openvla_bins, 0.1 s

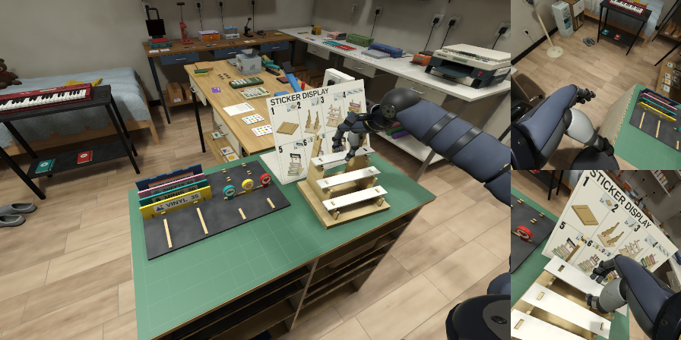R 270 -52 691, 1 77 64, -31 -60 74, 29, tips 16 24 124, 24 68 125, 6 69 125, -10 43 56, -22 42 51. L -423 87 222, 47 30 83, 88 -7 -47, 96, tips 15 12 123, 21 -106 124, 4 -106 125, -13 -107 122, -28 -104 102. Base. Head -20 41. Camera 573, 0 -75 -66

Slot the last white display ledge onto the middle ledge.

128 129 129 128 128 128 39 128 128 128 128 128 128 128 128 128 128 128 128 128 128 128 128 128 128 128 128 128 255 128 128 128 128 128 128 128 128 128 128 128 128 128 128 128 128 128 128 128 128
